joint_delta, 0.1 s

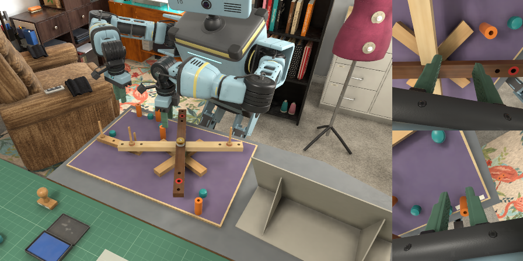R joints 134 47 -100 114 -78 88 67, 455 -211 143, 1 -1 -100, -3 -100 1, 25. L joints 126 22 -89 102 100 -93 14, 458 50 151, 0 -1 -100, -92 -40 1, 47. Torso joints 411. Base. Camera 1098 658 798, -63 -47 -62, -60 80 1

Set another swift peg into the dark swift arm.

R500501500500500500500500 L491467509449491489357474 B500500500
